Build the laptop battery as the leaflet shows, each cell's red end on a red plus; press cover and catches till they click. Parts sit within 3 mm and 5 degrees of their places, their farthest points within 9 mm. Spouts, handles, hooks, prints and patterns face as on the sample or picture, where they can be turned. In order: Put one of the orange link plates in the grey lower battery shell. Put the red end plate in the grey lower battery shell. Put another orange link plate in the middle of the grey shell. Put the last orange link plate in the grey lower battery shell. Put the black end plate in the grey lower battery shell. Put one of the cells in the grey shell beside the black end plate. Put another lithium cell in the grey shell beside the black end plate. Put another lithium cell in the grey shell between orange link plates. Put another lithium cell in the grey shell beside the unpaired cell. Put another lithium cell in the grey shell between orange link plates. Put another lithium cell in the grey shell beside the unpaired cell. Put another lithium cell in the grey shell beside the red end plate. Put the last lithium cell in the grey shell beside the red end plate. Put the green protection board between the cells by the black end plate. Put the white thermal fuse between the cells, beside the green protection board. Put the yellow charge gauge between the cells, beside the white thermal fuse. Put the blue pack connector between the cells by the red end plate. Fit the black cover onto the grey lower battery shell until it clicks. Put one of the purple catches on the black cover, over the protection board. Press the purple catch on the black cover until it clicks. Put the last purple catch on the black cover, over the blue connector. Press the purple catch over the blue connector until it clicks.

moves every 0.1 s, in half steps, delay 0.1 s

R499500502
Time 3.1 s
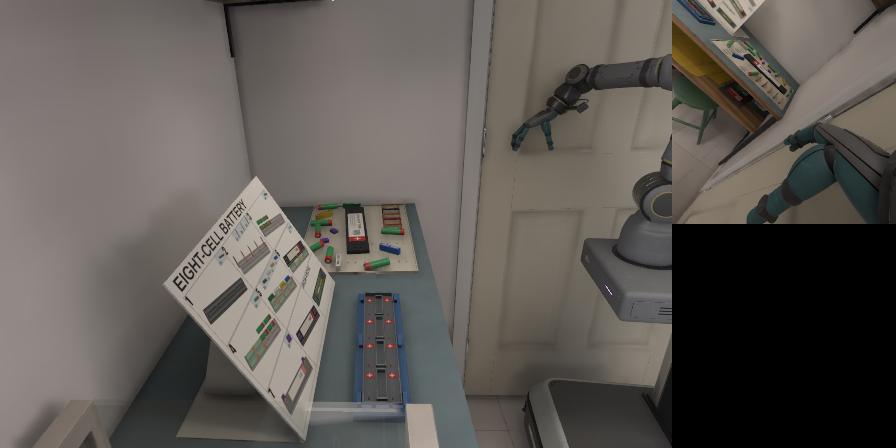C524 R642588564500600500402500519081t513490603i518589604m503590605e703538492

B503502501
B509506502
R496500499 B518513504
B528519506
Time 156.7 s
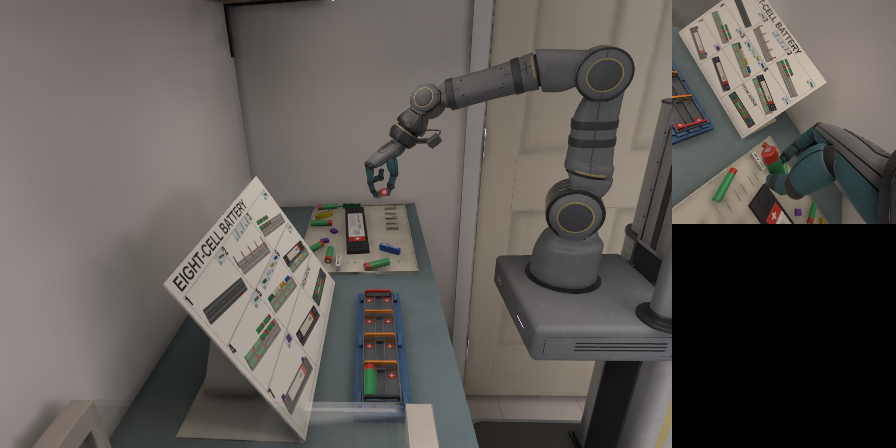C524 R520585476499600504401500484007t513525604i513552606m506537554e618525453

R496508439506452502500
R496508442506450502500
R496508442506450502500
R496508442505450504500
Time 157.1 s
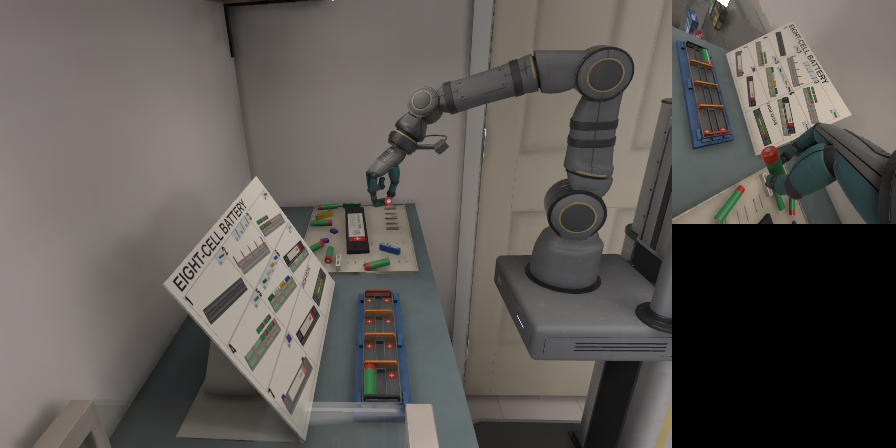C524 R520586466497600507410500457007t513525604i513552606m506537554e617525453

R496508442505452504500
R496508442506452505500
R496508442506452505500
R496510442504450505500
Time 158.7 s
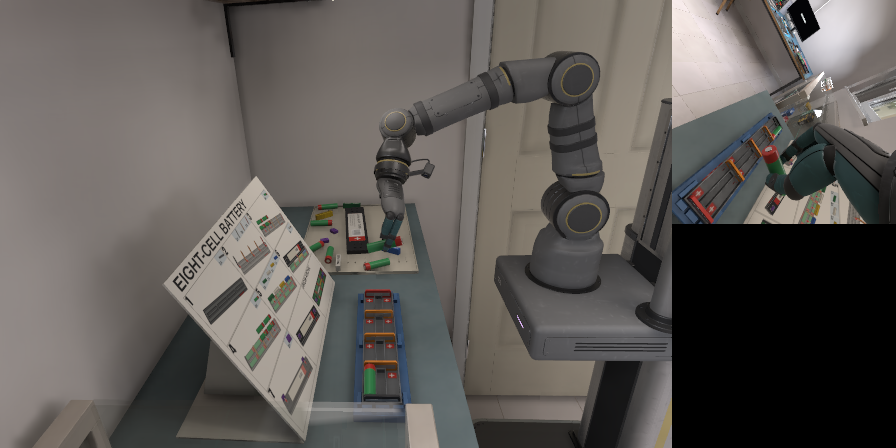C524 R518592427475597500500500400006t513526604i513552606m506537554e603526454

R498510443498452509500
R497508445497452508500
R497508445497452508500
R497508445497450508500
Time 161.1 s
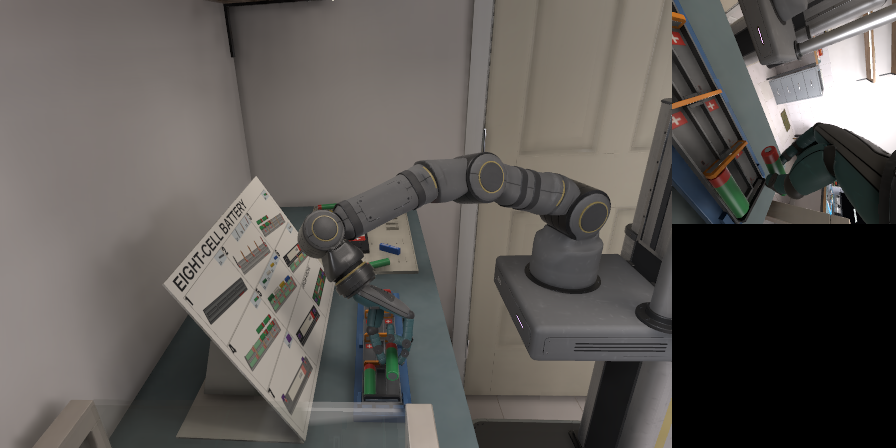C524 R515616378496589454600500492007t513525605i513552605m506537554e559565435

R500522503
R500516503
R500510503
hold
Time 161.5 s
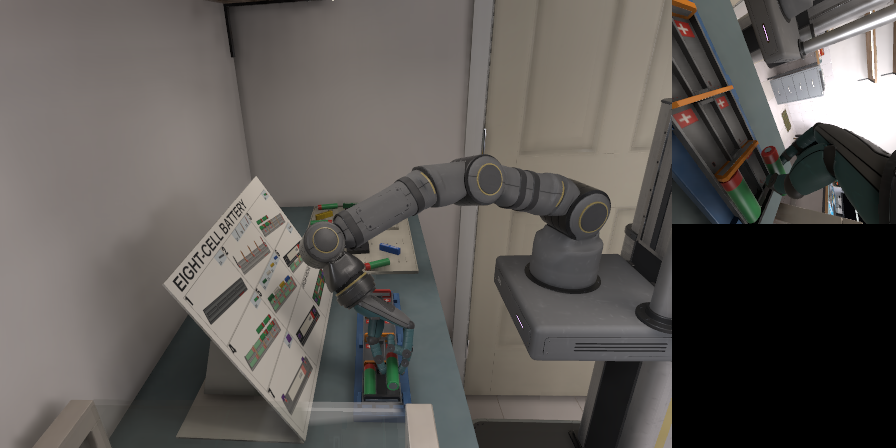C524 R515620378496589454600500492007t513525605i513552605m506537554e558566435

R499502502
hold
hold
hold
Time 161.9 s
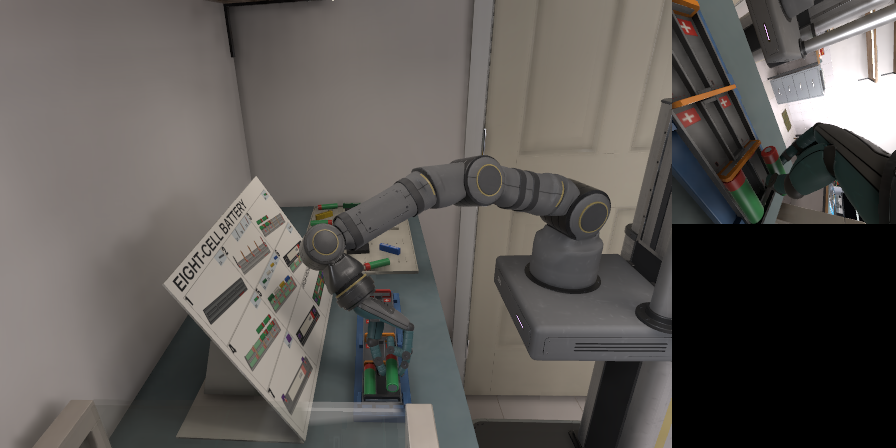C524 R514620378496589454600500491007t513525605i513552605m506537554e558567435

R500498503
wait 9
R500500503
R501502506500502500500
R501506506
R500510503
R500512503
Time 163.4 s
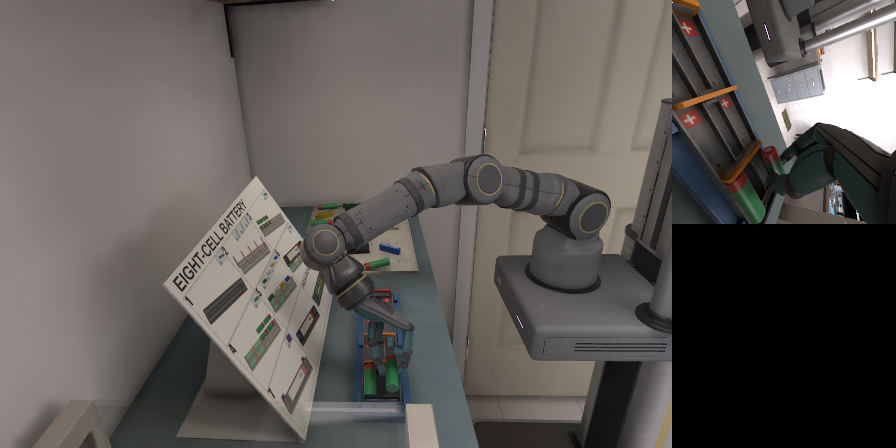C524 R515621378496589454600500491007t513525605i513552605m506537554e558566436

R500514503
R500514503
R500512503
R499508502
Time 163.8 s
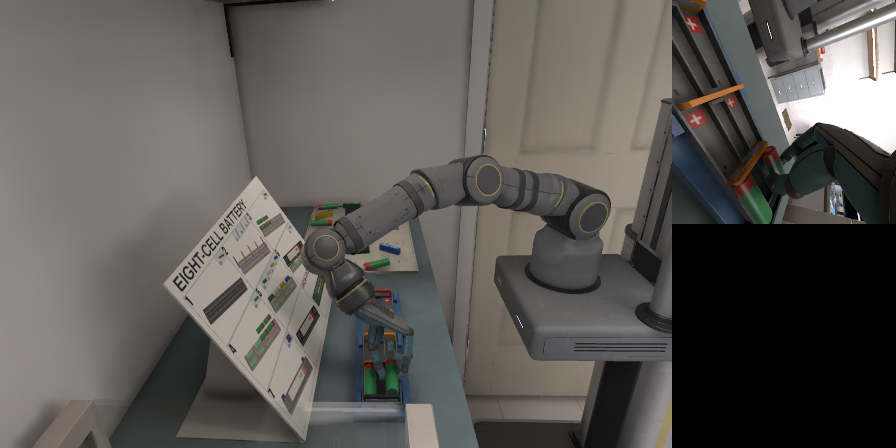C524 R515623378496589454600500491007t513525605i513552605m506537554e558567436

hold
hold
R502500501
hold
hold
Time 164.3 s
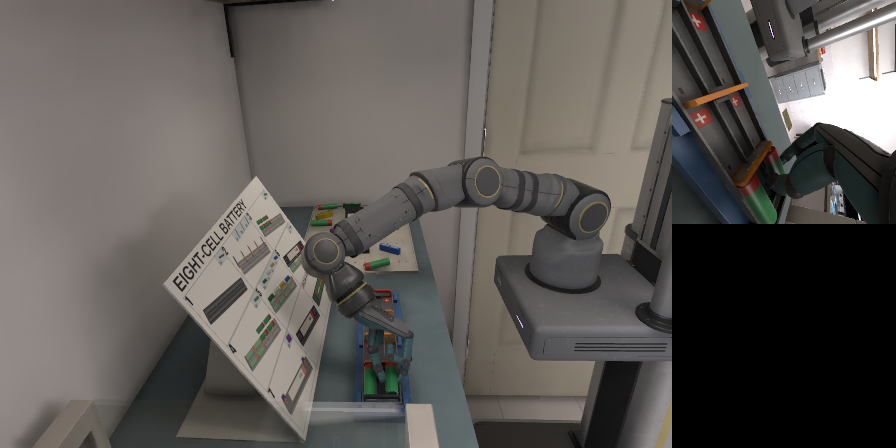C524 R514624378496589454600500491007t513525605i513552605m506537554e558567436

Rt500507498
Rt500504499i500497499
R499502502t501500500i500500501
Rt500499500i500501500
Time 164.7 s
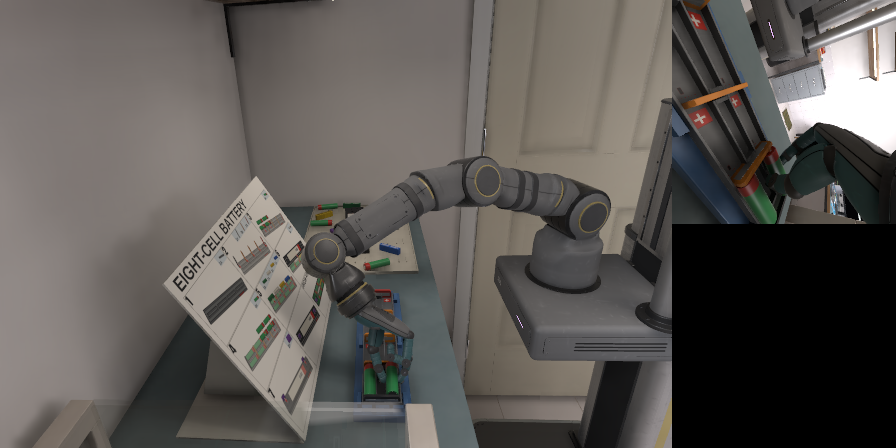C524 R515624378496589454600500491007t513525605i513552605m506537554e558567436

Rt500498500i500502500
Rt500498500i500503500
Rt500497500i500504500
Rt500496500i500508500m500500502
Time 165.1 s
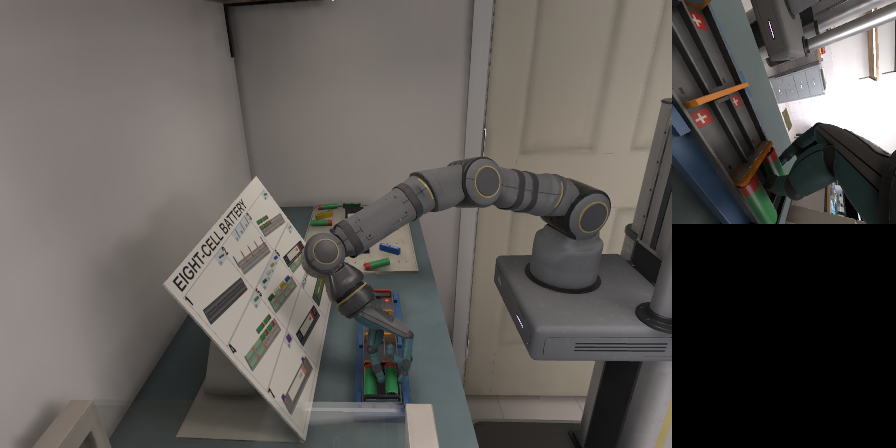C524 R514625378496589454600500491010t513523605i513553605m506538554e558567436

Ri500508500
Ri500507500m499499506
Ri500501500m499499506
Rt499497500
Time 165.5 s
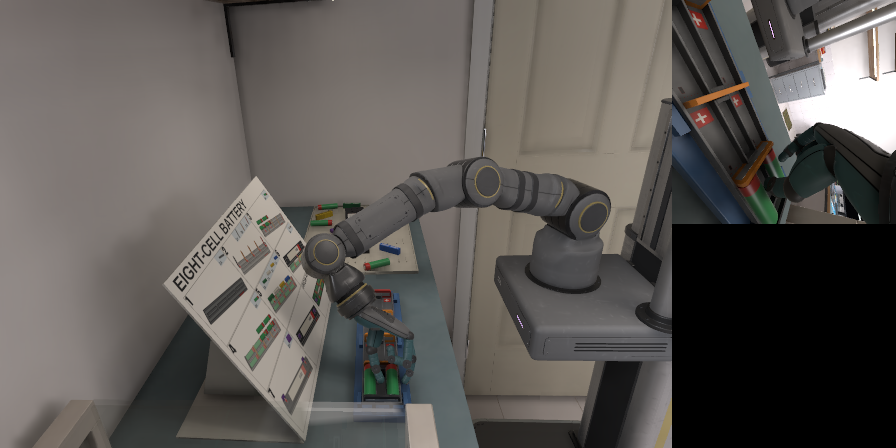C524 R515625378496589454600500491015t513521605i513561605m506537557e558567436

Ri500498500m500500503
R500496503
R500482503
R501462506497502500500t500497500
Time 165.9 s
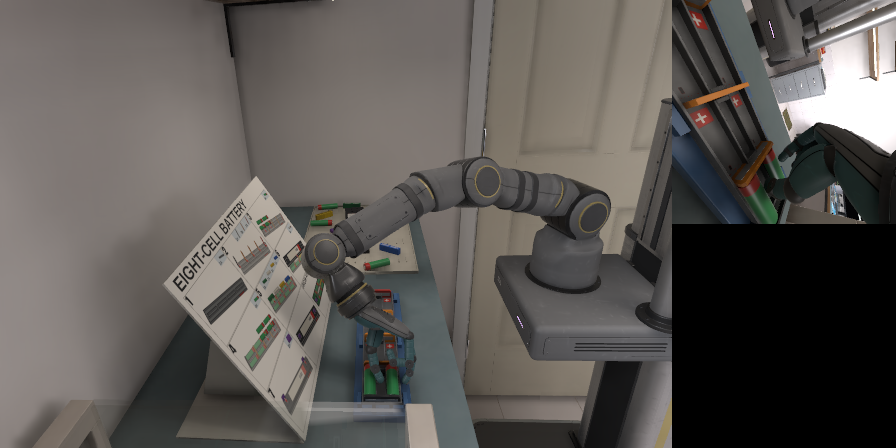C524 R514625378496589454600500491015t512520604i513560605m505536562e558567436

R499444522500508500500t500499500
R499436542503516500500e521442526
R498446559506526499500t501501500
R498462569507536498500
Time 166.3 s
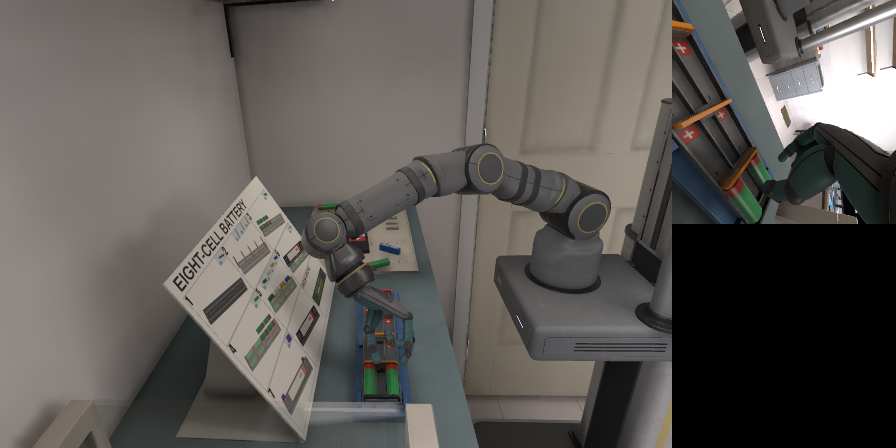C524 R514616382493589455599500485017t512518604i513560605m505536562e559562438

R499478567507544498500t500501500
R499486564508548496500
R500492560508548496500
R499496557508548496500
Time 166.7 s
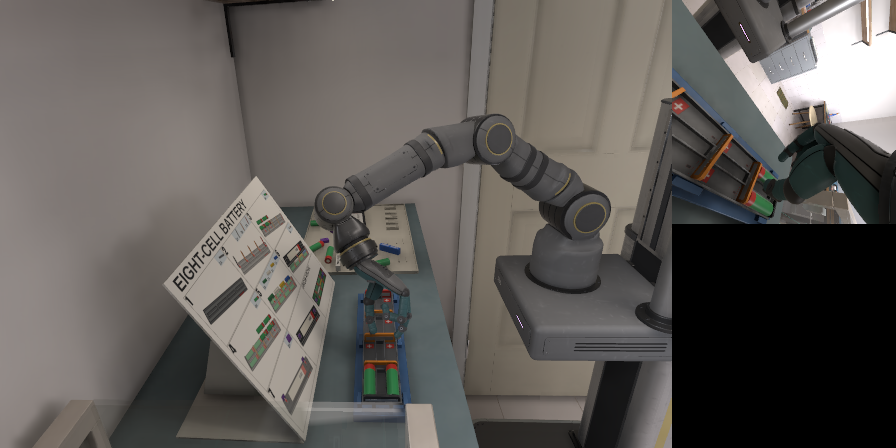C524 R514613393484591462592500461016t513519604i513560605m505536562e565550446

R498498556509548494500
R499498554509550494500
R497498553508550493500
R497498553508548493500
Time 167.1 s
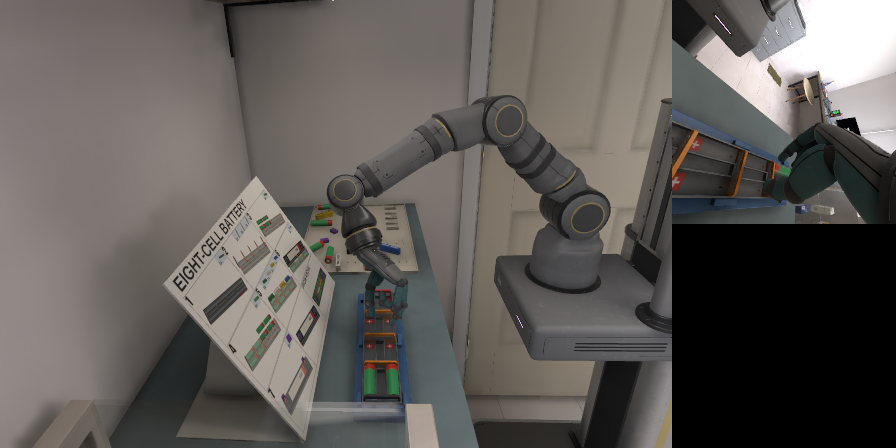C524 R513612402477593472578500437016t513519604i513560605m505536562e571543451

R496498555506548492500
R496498555506548492500
R496498555505548494500
R496498555505548494500
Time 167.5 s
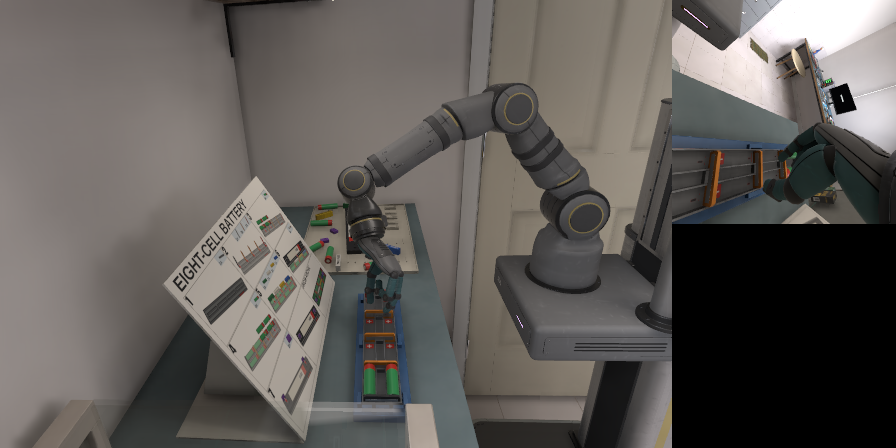C524 R512612411475595482558500418016t513519604i513560605m505536562e577538454

R497498553503548492500
R496500555504550491500
R496500555503550490500
R496500555503550490500
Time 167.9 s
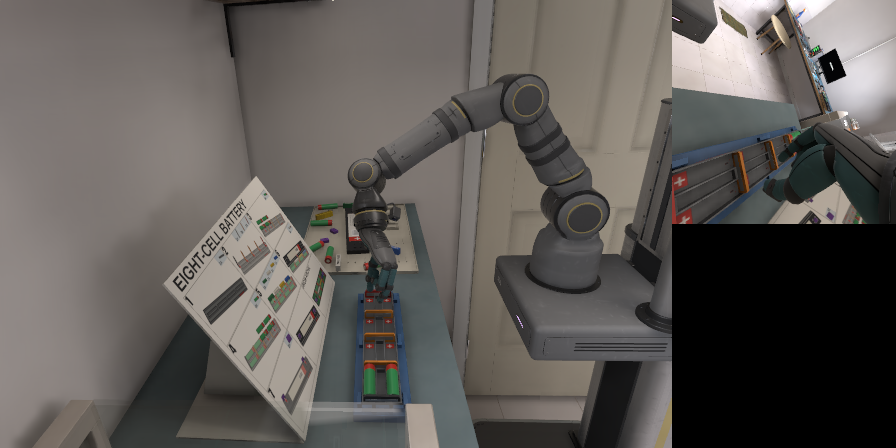C524 R512612420475597491533500406016t513519604i513560605m505536562e582534455

R496498555502548491500
R495498554502548491500
R493498555502548491500
R496500555500548490500
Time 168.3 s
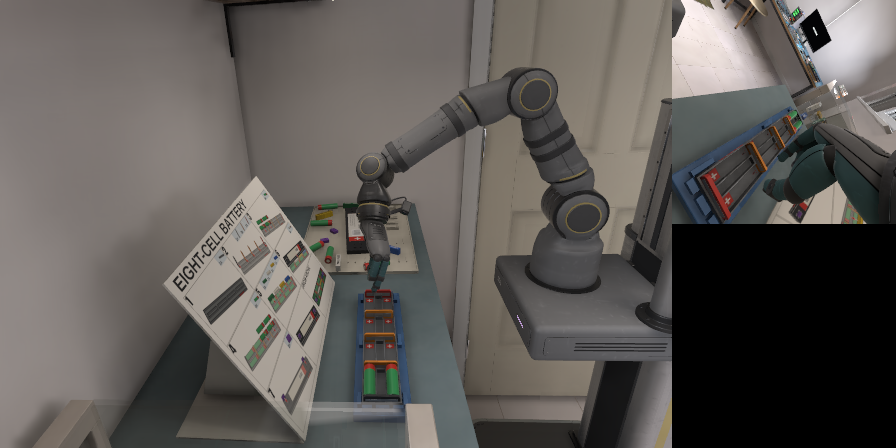C524 R511612429479598499505500400016t513519604i513560605m505536562e586532457

R496500555497548490500
R496500555497548490500
R495498556497550490500
R493498555497550490500
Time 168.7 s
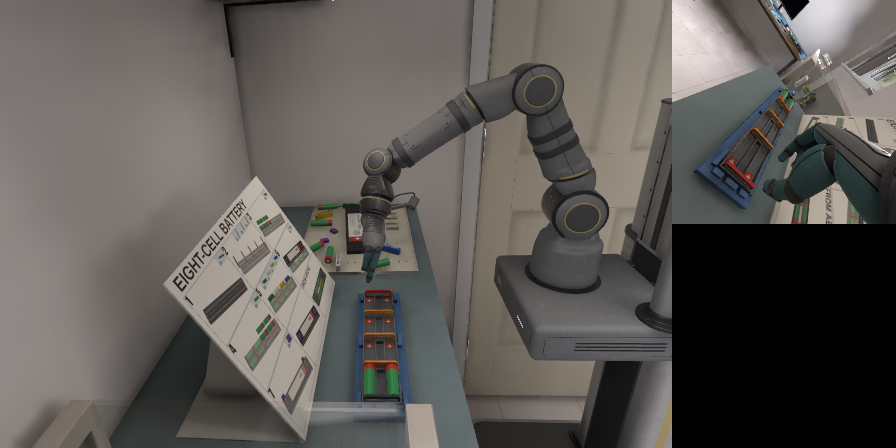C524 R511612438485599503478499403016t513519604i513560605m505536562e590531458

R493498555497548490500
R492500557496548492500
R492500557496548492500
R491500556496550492500
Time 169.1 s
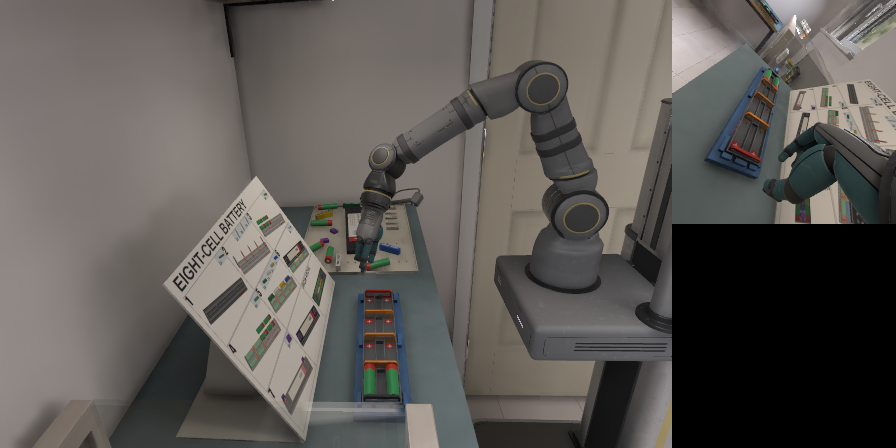C524 R510612448491600504452500412016t513519604i513560605m505536562e592530458

R489498554495548494500
R486498555495548494500
R483500555495548494500
R482500554493548492500
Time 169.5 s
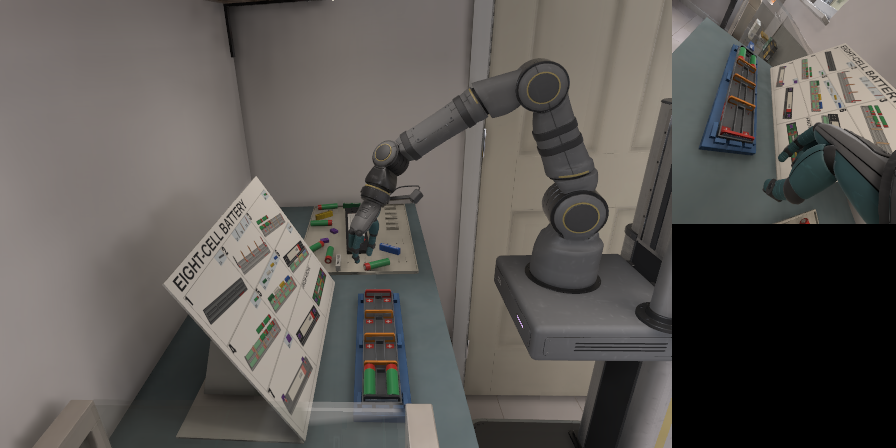C524 R508612456497600503429500429016t513519604i513560605m505536562e593529459

R480500553492550494500
R479500554491550496500
R477500553492550497500
R476500552492548497500
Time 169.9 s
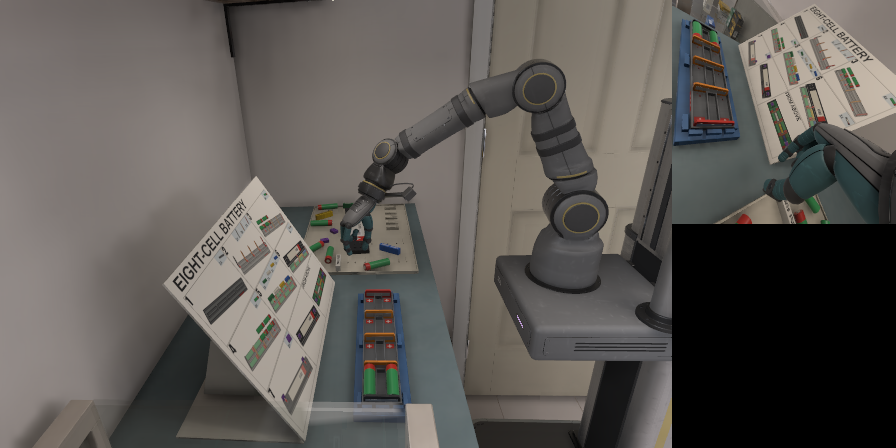C524 R505612465500600499412500452016t513519604i513560605m505536562e593529460

R474500551492548497500
R473500549491548498500
R470498550491548498500
R468498549491548498500
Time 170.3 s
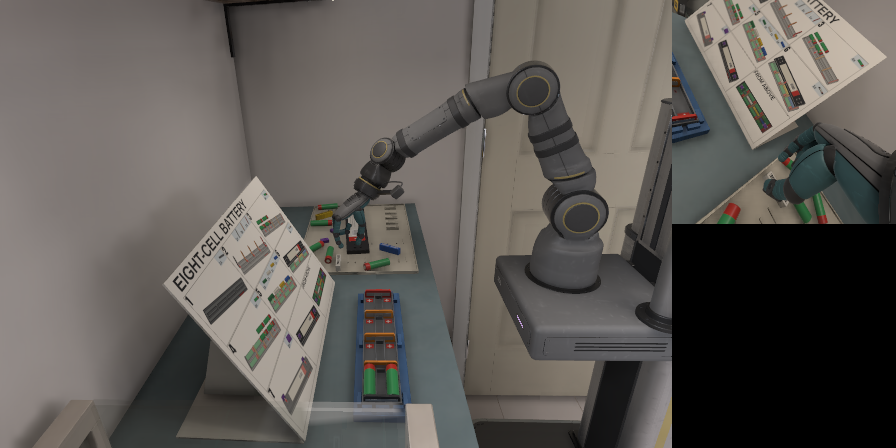C524 R501612473501600494402500478016t513519604i513560605m505536562e591530460

R468500546491548498500
R468500546492550501500
R466500545492550501500
R466500545490550503500
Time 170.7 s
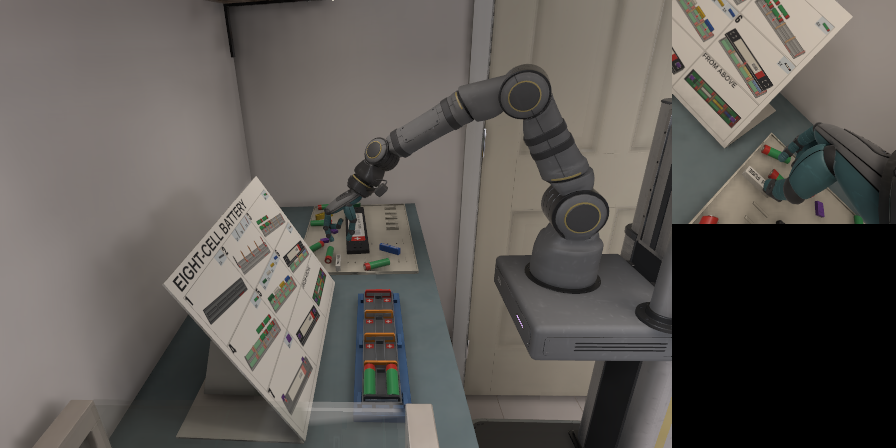C524 R495612481499599488400500506016t513519604i513560605m505536562e587532460

R466500545490548503500
R468500546492548504500e469516481
R468500546492548504500e467518477
R465500546492550504500e464520478
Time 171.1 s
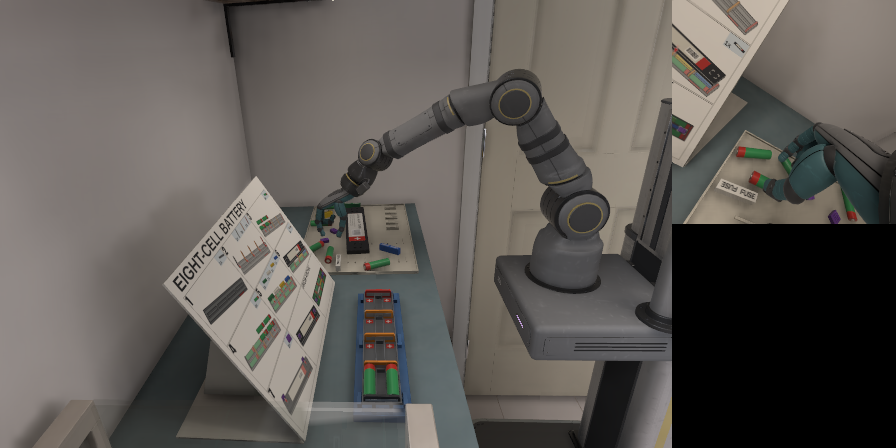C524 R490612488494598484406500533016t513519604i513560605m505536562e583534459

R460504553492550504500e458528483
R457508557494546505500
R454518561495538504500
R458526556496526505500
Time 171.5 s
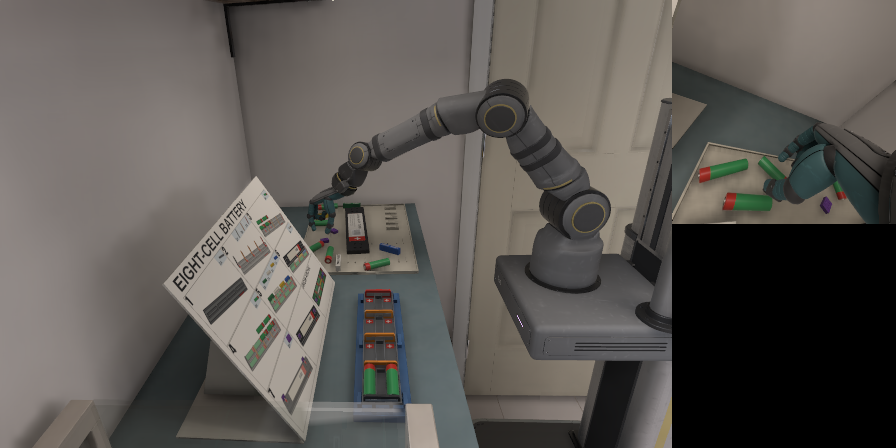C524 R483613496487597481418500557016t513519604i513560605m505536562e576538456

R470536540498516503500
R484538521
R494532508
R498524503
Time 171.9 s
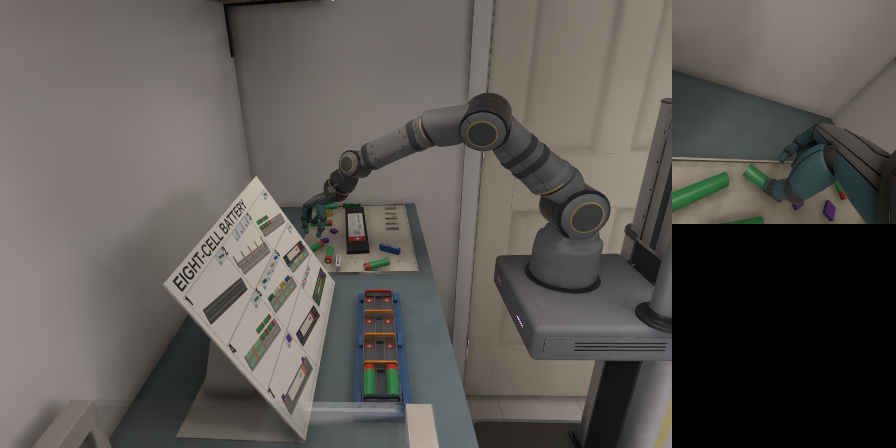C524 R478619502484597481424500565016t513519604i513560605m505536562e569545458

R499516502
R500512500
hold
hold
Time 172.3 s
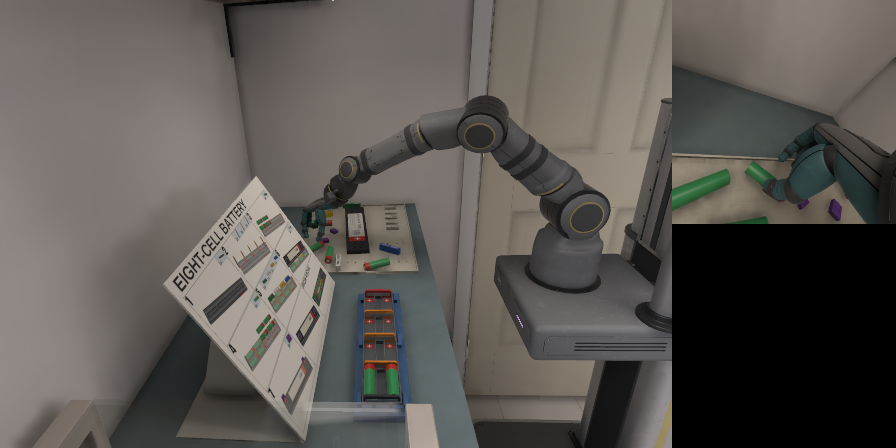C524 R478622503484597481424500565016t513519604i513560605m505536562e568546458

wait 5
R502506501
R502514501
R502524501
R502528501
